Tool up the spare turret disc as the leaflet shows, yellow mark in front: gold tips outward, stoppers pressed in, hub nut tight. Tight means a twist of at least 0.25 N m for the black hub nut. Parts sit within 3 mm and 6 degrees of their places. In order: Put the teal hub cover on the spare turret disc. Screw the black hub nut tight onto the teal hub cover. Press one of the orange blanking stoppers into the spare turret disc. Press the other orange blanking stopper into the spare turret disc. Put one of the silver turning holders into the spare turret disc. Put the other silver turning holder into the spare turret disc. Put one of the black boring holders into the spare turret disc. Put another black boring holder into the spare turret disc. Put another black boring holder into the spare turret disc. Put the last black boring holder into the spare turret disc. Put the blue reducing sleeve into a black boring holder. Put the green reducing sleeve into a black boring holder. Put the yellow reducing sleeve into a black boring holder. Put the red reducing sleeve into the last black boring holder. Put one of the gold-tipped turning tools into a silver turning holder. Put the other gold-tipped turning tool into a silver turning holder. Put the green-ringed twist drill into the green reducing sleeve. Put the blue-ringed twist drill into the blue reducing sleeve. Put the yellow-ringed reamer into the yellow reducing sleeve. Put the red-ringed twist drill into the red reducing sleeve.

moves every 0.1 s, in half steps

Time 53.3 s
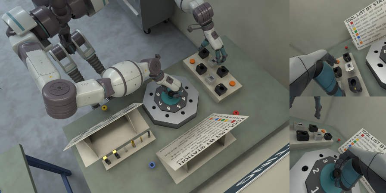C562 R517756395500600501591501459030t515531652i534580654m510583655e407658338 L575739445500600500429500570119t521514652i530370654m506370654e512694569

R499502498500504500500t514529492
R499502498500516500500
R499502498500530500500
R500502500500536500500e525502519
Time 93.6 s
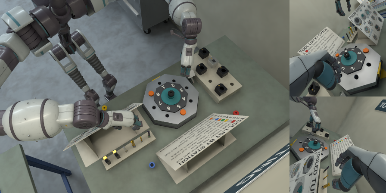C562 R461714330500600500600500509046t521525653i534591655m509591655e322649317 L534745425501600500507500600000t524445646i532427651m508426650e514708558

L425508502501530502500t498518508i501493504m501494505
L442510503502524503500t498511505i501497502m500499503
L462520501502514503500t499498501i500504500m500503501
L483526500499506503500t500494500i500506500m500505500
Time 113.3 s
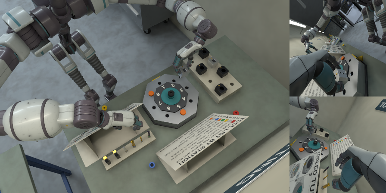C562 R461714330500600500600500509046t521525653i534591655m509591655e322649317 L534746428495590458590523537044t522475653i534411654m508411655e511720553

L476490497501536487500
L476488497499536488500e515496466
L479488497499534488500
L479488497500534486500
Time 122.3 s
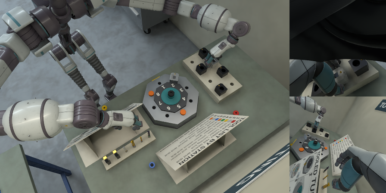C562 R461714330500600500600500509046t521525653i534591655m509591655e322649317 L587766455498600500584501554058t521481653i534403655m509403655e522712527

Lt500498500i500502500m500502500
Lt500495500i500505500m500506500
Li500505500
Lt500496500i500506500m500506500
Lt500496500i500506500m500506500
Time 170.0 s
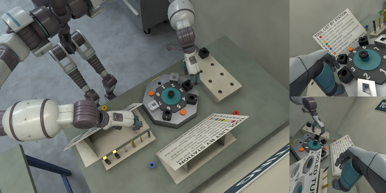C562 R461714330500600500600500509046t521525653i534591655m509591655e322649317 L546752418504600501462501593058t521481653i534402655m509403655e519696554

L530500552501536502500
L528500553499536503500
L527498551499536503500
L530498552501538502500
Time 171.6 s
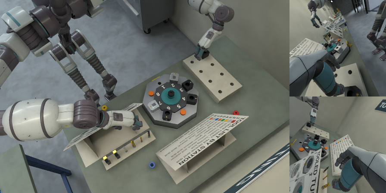C562 R461714330500600500600500509046t521525653i534591655m509591655e322649317 L569752462500600499566501575058t521481653i534402655m509403655e516691562

L527500551504536502500
L525502548504536502500
L522506540503530501500
L518512531503522501500
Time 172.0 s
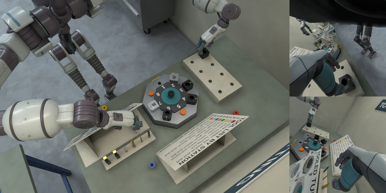C562 R461714330500600500600500509046t521525653i534591655m509591655e322649317 L574752472499600499582502557058t521481653i534402655m509403655e518692558

L511522519503514501500
L503526508503508501500
L501518502
L500506500
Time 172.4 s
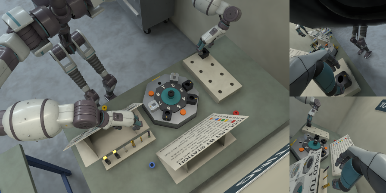C562 R461714330500600500600500509046t521525653i534591655m509591655e322649317 L575756474498600499585502553058t521481653i534402655m509403655e519694556

hold
hold
hold
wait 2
L499512503
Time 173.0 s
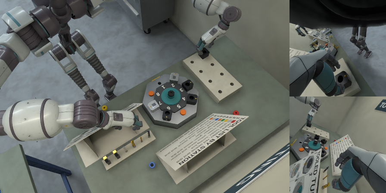C562 R461714330500600500600500509046t521525653i534591655m509591655e322649317 L575756474498600500585502553058t521481653i534402655m509403655e519694556

L499524503
L501536502
L501538502
L500532500
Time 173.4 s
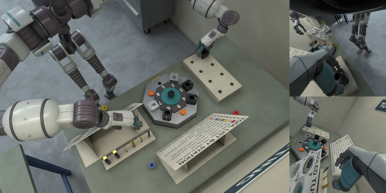C562 R461714330500600500600500509046t521525653i534591655m509591655e322649317 L575764474498600500585502553058t521481653i534402655m509403655e519696555

L500520500
L499510498
hold
hold
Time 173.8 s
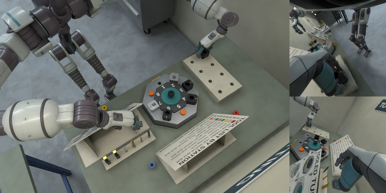C562 R461714330500600500600500509046t521525653i534591655m509591655e322649317 L575766474498600500585502553058t521481653i534402655m509403655e518697555

hold
Lt500498500i500502500m500503500
L500500500500498500500t500495500i500505500m500506500
Lt500495500i500505500
L500500500500500500500t500495500i500506500m500506500
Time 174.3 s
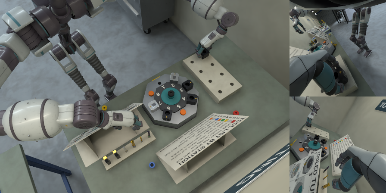C562 R461714330500600500600500509046t521525653i534591655m509591655e322649317 L575766474498600500584501554049t521477653i534407655m509408655e518697555

Lt500496500i500506500m500501500
Lt500501500i500506500
Lt500496499i500502499m500504498
Lt501487498i499505499m499508498
L501498502t501479496i499509498m499511497
L501484502t501479496i499510498m499511497e502484503
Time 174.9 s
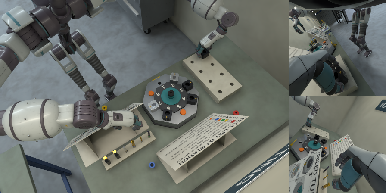C562 R461714330500600500600500509046t521525653i534591655m509591655e322649317 L575766474498600500585501553045t521475653i534410655m509410655e518697555

L500468500t502478496i499512498m500512497e504484502
L500448500e502482506
L497438499i499511498
L492436498t501478495
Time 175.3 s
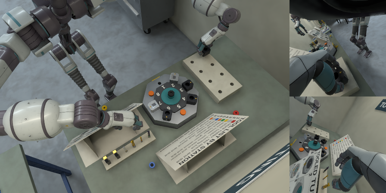C562 R461714330500600500600500509046t521525653i534591655m509591655e322649317 L575758474498600500585501553045t522475653i534411655m509410655e519694556

L482438495
L459458486
L438478476
L419490470
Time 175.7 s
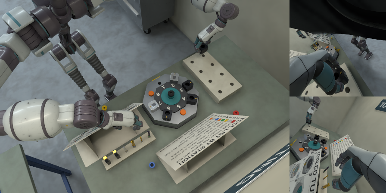C562 R461714330500600500600500509046t521525653i534591655m509591655e322649317 L567750471499600500585501553044t521475653i534411655m509410655e517691561

L407490466
L401492463e487486528
L401492460e490486521
L405490455e493494514
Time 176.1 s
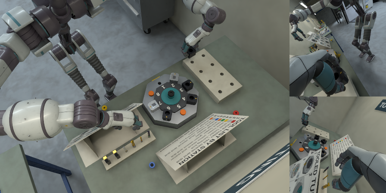C562 R461714330500600500600500509046t521525653i534591655m509591655e322649317 L547749463499600501585500553044t521475653i534411655m509410655e514689567

L409492450e498502504
L412492444e505506489
L415492439e508510483
L419492434e513516472
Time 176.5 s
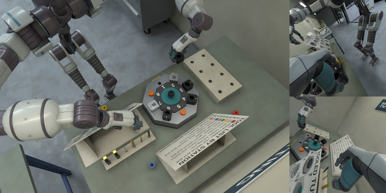C562 R461714330500600500600500509046t521525653i534591655m509591655e322649317 L528748452499600501585500553044t521475653i534411655m509410655e515690565

L423492429e516520463
L427490424e520522451
L433490422e520524443
L435492421e520524441
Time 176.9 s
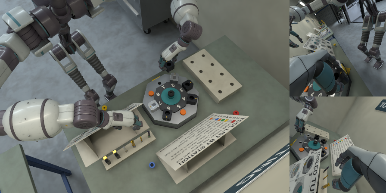C562 R461714330500600500600500509046t521525653i534591655m509591655e322649317 L513747436499600501585501553044t521475653i534411655m509410655e519695555

L437492424
L448496436
L460502452
L477514472
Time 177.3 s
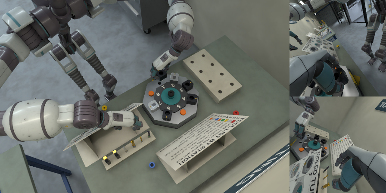C562 R461714330500600500600500509046t521525653i534591655m509591655e322649317 L502747422499600501585501553044t521475653i534411655m509410655e522700543

L488518489
L496512498
hold
hold
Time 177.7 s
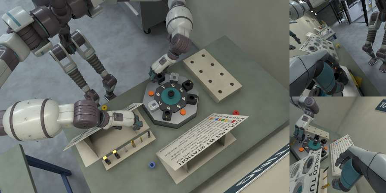C562 R461714330500600500600500509046t521525653i534591655m509591655e322649317 L500751421499600500585501553044t521475653i534411655m509410655e522702542

L500494500
hold
hold
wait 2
L498494501499502498500
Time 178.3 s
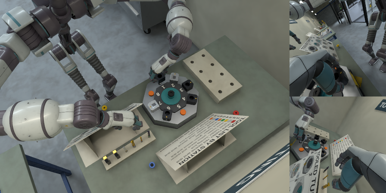C562 R461714330500600500600500509046t521525653i534591655m509591655e322649317 L500751421499600500585501553044t521475653i534411655m509410655e522702542

hold
L496494501
hold
L498500501
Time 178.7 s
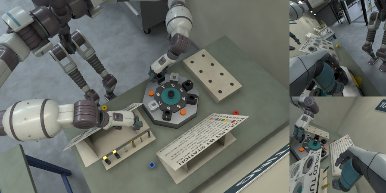C562 R461714330500600500600500509046t521525653i534591655m509591655e322649317 L500751421499600499585501553044t521475653i534411655m509410655e522702542

L500506500
L500516500
L500522500
L498530501
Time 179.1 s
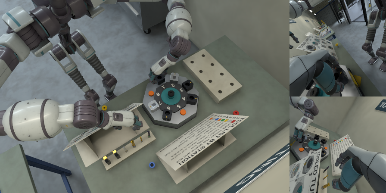C562 R461714330500600500600500509046t521525653i534591655m509591655e322649317 L500756421499600499585501553044t521475653i534411655m509410655e522703542

L498534501
L500530500e498506501
L500518500
L500504500
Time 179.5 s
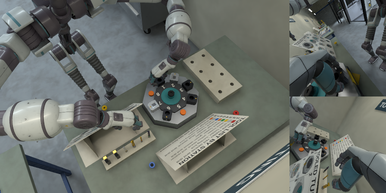C562 R461714330500600500600500509046t521525653i534591655m509591655e322649317 L500762421499600499585501553044t521475653i534411655m509410655e521705542

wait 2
L498502501t502483497i499508498m499509497
Lt501494499i500503499m500503499
Lt500501500i500499500m500499500
hold
Li500499500m500499500
Lt501500500i500499500m500499500
Lt500502500i500497500m500497500
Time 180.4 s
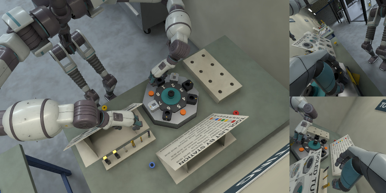C562 R461714330500600500600500509046t521525653i534591655m509591655e322649317 L500762421499600499585501553049t521478653i534409655m509408655e521705542

Lt500506500i500493500m500493500
Li500494500m500494500
Lt500502500i500497500
R502502499t501501500i500497500m500498500 L500498500t500499500m500500499
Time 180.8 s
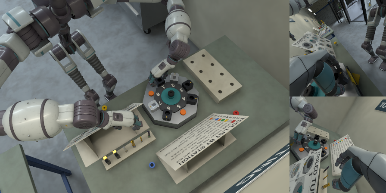C562 R461714330500600500600500509046t521525653i534591655m509591655e322649317 L500762421499600499585501553060t521483653i534403655m509402655e521705542

R506512494500502500500t501500500i500498500m500499500 L500484500
R512524485500508500500t501507499i499495499m499496499 L502468499500498500500
R522542471500516500500t500501500i500498500m500498500 L507454500
R532560462500520500500i500499500m500499500e533512495 L517450503500496500500
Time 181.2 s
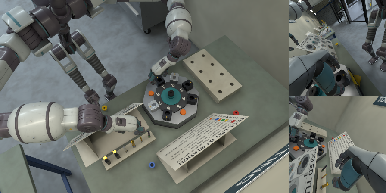C562 R464721326500600500600500501039t522528653i534587655m509588654e325651316 L501755421499600499584501554058t521482653i534403655m509403654e521704543

R538572455500524500500t500507499i500496499m500496499e539512493 L542456508500490500500
R540576452500526500500t500500501i500500499m500499500e543518495 L565466514501484502500
R541578450499528498500t500501500i500499500m500499500e545518496 L584470518501480502500
R541580450499528498500t500498501i500502501m500501501 L593470520500476500500
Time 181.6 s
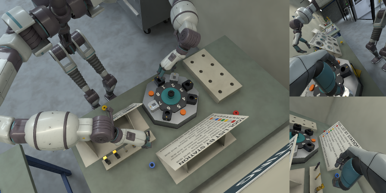C562 R473737315500600501598501482037t522529653i534586654m509586654e334654315 L515747424499600500577501564058t521481653i534403655m509403654e521699546

R541578450497528499500 L597468519500476500500
R539580450497528499500i500501500 L597470519500476500500
R540580449499528498500e558536500 L597470519501476497500
R541580450499528498500e559534501 L598470521501476497500e501478512
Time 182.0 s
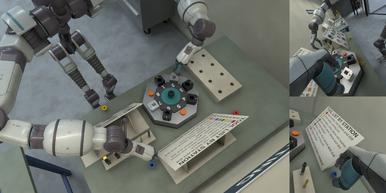C562 R481754305499600502593501462038t522529654i534587655m509587655e346661315 L536741428499600500564501576058t521481653i534403655m509403654e521695550

R536574457497524499500e555536504 L597470522502476499500e503478508
R530566466497520499500e547536505 L595468520500476500500e502482503
R517556479497512499500e531534503 L595470520499476498500
R508536490e516520502 L597468519501476497500
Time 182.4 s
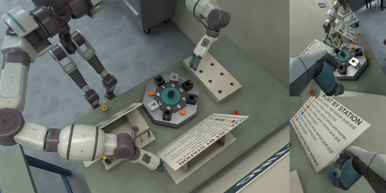C562 R486767299499600501587501452038t522529654i534587655m509587655e356668316 L557734432499600499550501587058t521481653i534403655m509403654e521691551

R501518497 L595468520501476497500
L594468519501476497500
L593470520501476497500
L589474517501478497500
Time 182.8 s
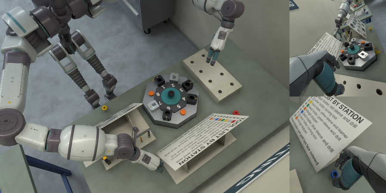C562 R486768298499600500588501452038t522529654i534587655m509587655e357669316 L577727437499600500534501594058t521481653i534403655m509403654e523690547

L575482515501482497500e508490480
L556494511502486499500e504490488
L532510505502492499500
L514520503501496497500
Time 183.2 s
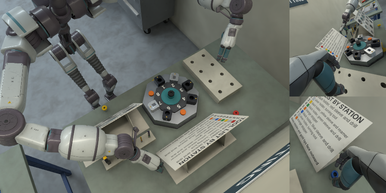C562 R486769298499600500588501452038t522529654i534587655m509587655e357669316 L588727439499600500525500597058t521481653i534403655m509403654e524688544

L504516499
hold
L500500500500500500500
hold
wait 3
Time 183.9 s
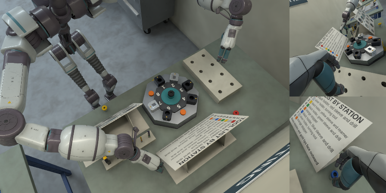C562 R486768298499600500588501452038t522529654i534587655m509587655e357669316 L588728439500600500525500597058t521481653i534403655m509403654e524689544

hold
R502516499500502500500
R502530499
R500532500 L500502500
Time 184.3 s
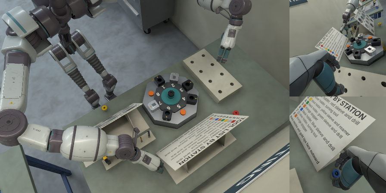C562 R486773298499600500587501451038t522529654i534587655m509587655e358671316 L588729439500600500525500597058t521481653i534403655m509403654e524689544

R500522500
R500512500
hold
hold
hold
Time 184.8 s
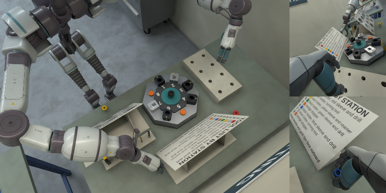C562 R486775298499600500587500451038t522529654i534587655m509587655e358673316 L588729439500600500525500597058t521481653i534403655m509403654e524689544

Rt500503500i500499500m500498500
Rt500506500i500495500m500494500
Rt500506500
Rt500505500i500495500m500494500
Rt500500499i500495500m500494500
